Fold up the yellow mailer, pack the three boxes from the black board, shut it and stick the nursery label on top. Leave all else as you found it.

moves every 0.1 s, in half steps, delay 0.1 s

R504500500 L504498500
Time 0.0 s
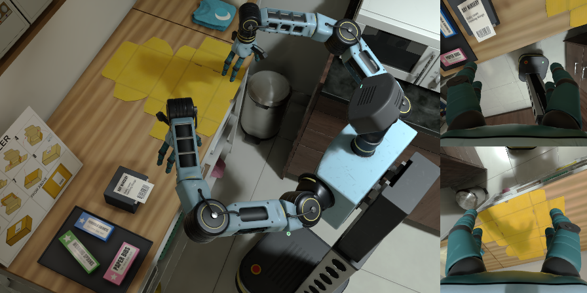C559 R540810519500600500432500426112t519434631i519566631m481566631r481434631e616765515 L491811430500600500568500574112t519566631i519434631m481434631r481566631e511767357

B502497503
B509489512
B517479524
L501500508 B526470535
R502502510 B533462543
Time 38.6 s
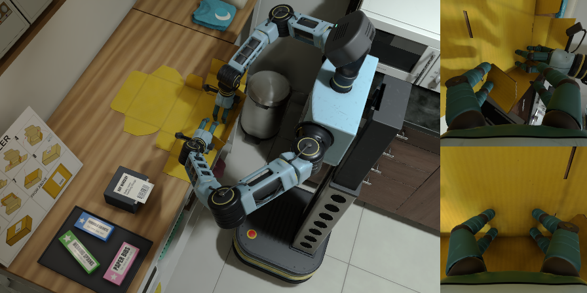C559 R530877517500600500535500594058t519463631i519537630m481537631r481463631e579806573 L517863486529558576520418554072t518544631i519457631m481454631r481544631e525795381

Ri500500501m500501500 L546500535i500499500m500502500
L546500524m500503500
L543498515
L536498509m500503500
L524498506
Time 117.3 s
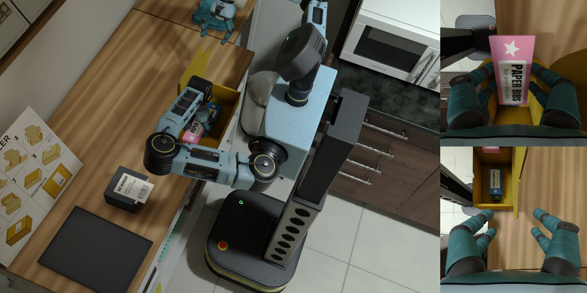C559 R517819560477585452407495536062t518461631i519539631m481540631r481461631e605784579 L507849487500600499407500537051t519532630i519465631m481465631r481533631e481779417

L555512627
L548532610
L536568578
L523600547
L513596521
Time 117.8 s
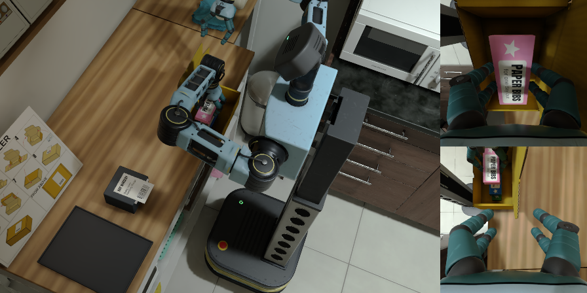C559 R517819560477585452407495536062t518461631i519539631m481540631r481461631e605784579 L515856507500600499407501537051t519532630i519465631m481465631r481533631e489786438

L506574509
L503542501
hold
hold
hold
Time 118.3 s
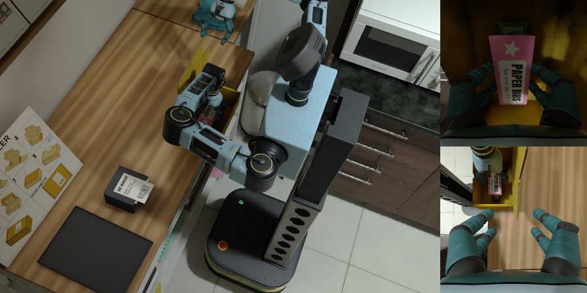C559 R517819560477585452407495536062t518461631i519539631m481540631r481461631e605784579 L516868509500600500407500537051t519532630i519465631m481465631r481533631e490791440

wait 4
L500498496
hold
hold
hold
Lt500489498i500518497m500519496r500483496
L501490497t500496499i500506499m500506499r500494499
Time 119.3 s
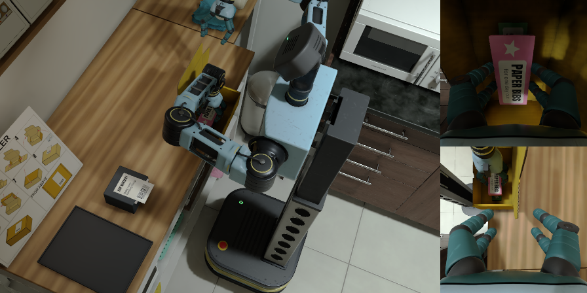C559 R517819560477585452407495536062t518461631i519539631m481540631r481461631e605784579 L516868509500600500407500537052t519532630i519464631m481465631r481533631e490790440

L503450497t500501500i500499500m500499500r500501500
L502410495500502500500t500503500i500497500m500497500r500503500
L499392481503518501500t500505500i500496500m500496500r500505500e485442474
L498400464504536500500t500511500i500490500m500490500r500511500e478444457
L497424439507562501500i500492500m500492500r500509500
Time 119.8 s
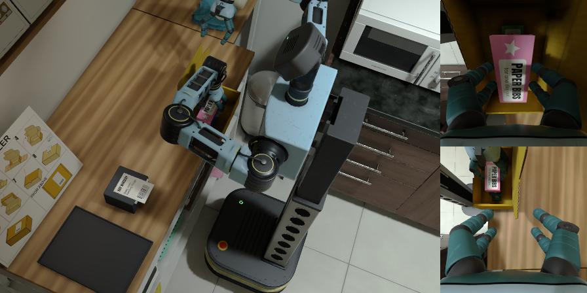C559 R517819560477584452407495536062t518461631i519539631m481540631r481461631e605784579 L516853507500600502410499543064t519539630i519459631m481460631r481539631e488783436

L494446421509582501500t500506501i500497500m500496500r500506500
L493460408510594503500r500502500
L492466404512600504500
L490470405513602506500t500499500
L488470406513604506500
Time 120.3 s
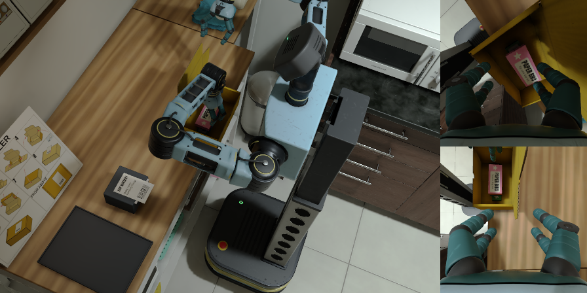C559 R517819560477584452407495536062t518461631i519539631m481540631r481461631e605784579 L514844491501600510451492587073t519545631i519455631m481455631r481544631e481778417

L482470408514602507500
L477468410514602509500
L472468414518600512500
L466468416519600514500
L462470421522600517500e528508366
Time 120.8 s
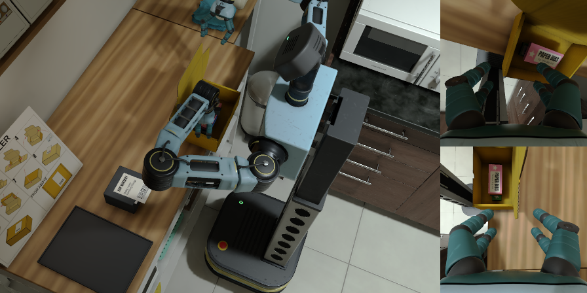C559 R517819560477584452407495536062t518461631i519539631m481540631r481461631e605784579 L509838474504598520519480596072t519544631i519456631m481455631r481544631e480779391

L458470422523600519500e539512366
L455468425525600520500e550512372
L452468429523598521500
L445468434524594523500
L441468440525590524500
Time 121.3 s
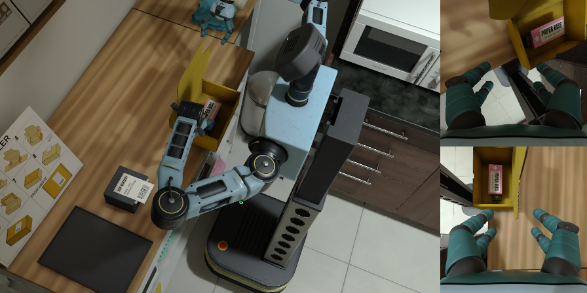C559 R517818560477584452407495536062t518461631i519539631m481540631r481461631e605784579 L499831459509594533581473552072t519544631i519456631m481455631r481544631e490781366

L436468448526588528500
L432466454526586533500
L424464461528582536500
L420464467528578538500
L419466470531576539500
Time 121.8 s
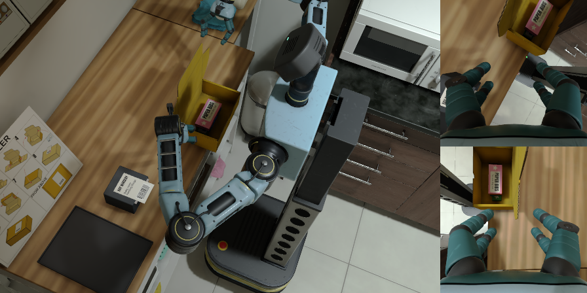C559 R517818560477585452407495536062t518461631i519539631m481540631r481461631e605784579 L484824451511589545599490494072t519544631i519456631m481455631r481544631e499784354

L420468474531572539500
L443476482523552530500
L468486489
L490494496
hold
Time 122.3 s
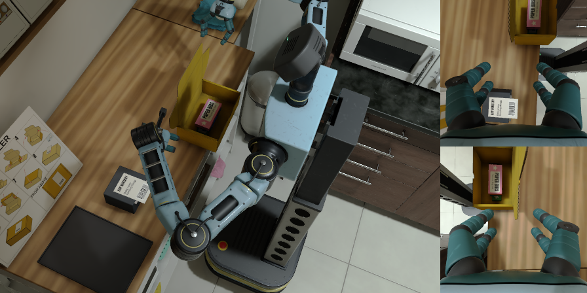C559 R517818560477585452407495536062t518461631i519539631m481540631r481461631e605784579 L475820448512584552594507467072t519544631i519456631m481455631r481544631e502785351

hold
hold
B497497500
L502500499500502500500 B490487500
B480475500
L513494506 B472464500
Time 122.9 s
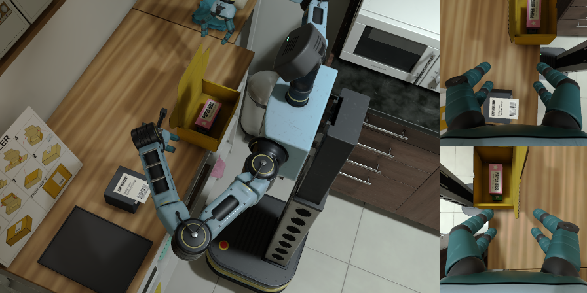C559 R519818561477585452407495536062t518461631i519539631m481540631r481461631e611784582 L477821449512584553594507466072t519544631i519456631m481455631r481544631e508785354

B468459500
B468459500
B473466500
B481476500
hold
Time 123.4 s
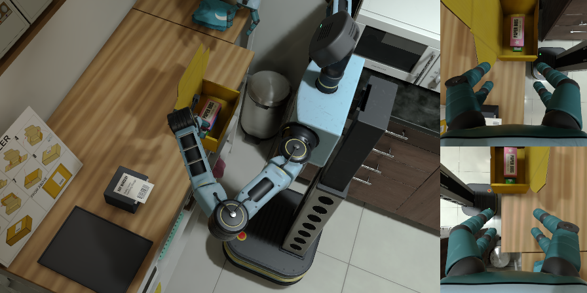C559 R544819576476584452407494536062t518461631i519539631m481540631r481461631e631784594 L502819464511585552594508466072t519544631i519456631m481455631r481544631e528785367

hold
hold
hold
hold
hold
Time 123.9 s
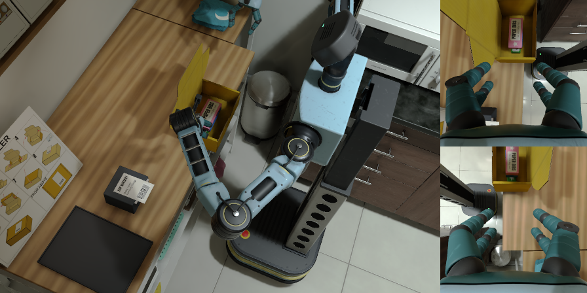C559 R543819575477585452407495536062t518461631i519539631m481540631r481461631e632784594 L501820463512584552594508466072t519544631i519456631m481455631r481544631e528785367

hold
hold
hold
hold
hold
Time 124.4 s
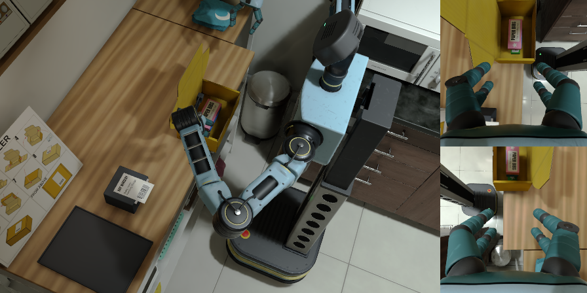C559 R543819575477585452407495536062t518461631i519539631m481540631r481461631e632784594 L501820463512584552594508466072t519544631i519456631m481455631r481544631e528785367

hold
hold
hold
R468498480t500512500i500488500m500488500r500512500 L474496506t500488500i500512500m500512500r500488500
R438496463501500502500 L450492514
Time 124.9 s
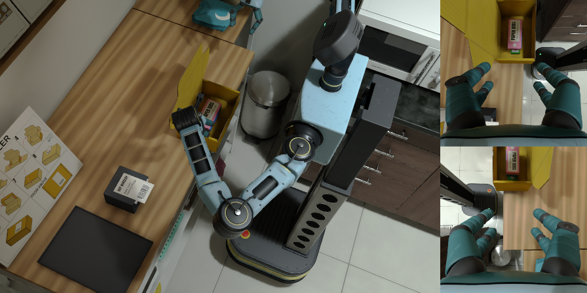C559 R543818575477585452407495536061t518461631i519539631m481539631r481461631e631783595 L501820464512584552594508466072t519543631i519456631m481456631r481544631e528785367

R411494450501502502500t500512500i500488500m500488500r500512500 L426490521t500488500i500512500m500512500r500488500
R400494445501502504500t500502499i500498499m500498499r500502499 L419490524t500488500i500512500m500512500r500488500
R399494441t500508498i500489497m500489497r500511497 L420490526t500493500i500512500m500512500r500488500
R403498440501502504500t500504500i500495500m500494500r500505500 L429496526t500494500i500505500m500505500r500495500
R419518442501502504500m500496500 L454516529t500496500i500505500m500505500r500495500
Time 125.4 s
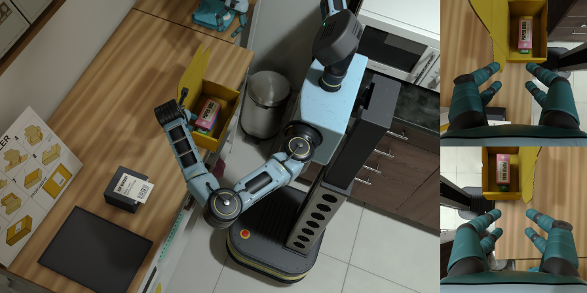C559 R525818566476585453407494536032t519476630i519524630m481524630r481476630e613779595 L487818468513584552594507466035t519525631i519474631m481474631r481526631e520785376

R436542444t500504500i500493499m500493499r500507499e434496490 L477540535t500495499i500506499m500506499r500494499
R456556451t500513496i500480493m500481493r500519493e458502493 L498552538t500499500i500503500m500503500r500497500
R473558459t500499500i500501500m500501500r500499500 L506554536
R483552468t500496501m500506502 L509550533t500501500
R489548472 L509546529
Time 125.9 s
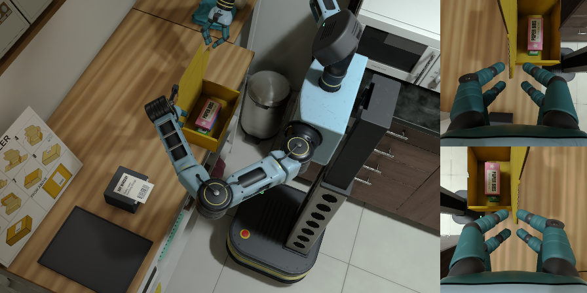C559 R514827555475585453407493537020t519481630i519517630m481517629r481483629e603779594 L483827476512585552594507466028t519522631i519478631m481478631r481522631e516788382

R491538478 L509538522
R493530481r500498501 L507530517
R496518489 L506518509
L504508505
hold
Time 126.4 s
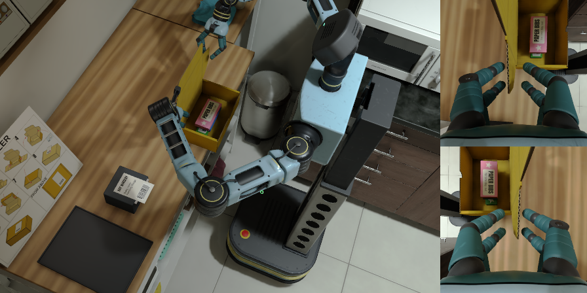C559 R512833552475585453407493537027t519479631i519522631m481522631r481478631e601781593 L484833479512585552594508466028t519522631i519478631m481478631r481522631e515790383

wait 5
R504498499
hold
hold
hold
Rt500504500i500496500m500495500r500505500 Lt500495500i500505500m500506500r500494500
hold
Rt500504500i500496500m500495500r500505500 Lt500495500i500505500m500506500r500494500
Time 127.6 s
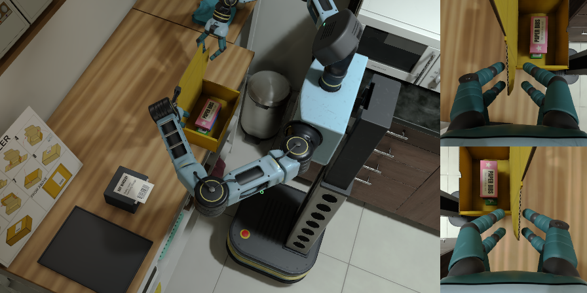C559 R512833552474585453407492537022t519481631i519519631m481519631r481481631e601781593 L484833479512584552594508466022t519519631i519481631m481481631r481518631e515790384

Rt500504500i500496500m500495500r500505500 Lt500495500i500505500m500506500r500494500
Rt500504500i500496500m500495500r500505500 Lt500495500i500505500m500506500r500494500
Rt500504500i500496500m500495500r500505500 Lt500495500i500505500m500506500r500494500
Rt500504500i500496500m500495500r500505500 Lt500495500i500506500m500506500r500494500
Rt500504500i500496500m500495500r500505500 Lt500495500i500506500m500506500r500494500
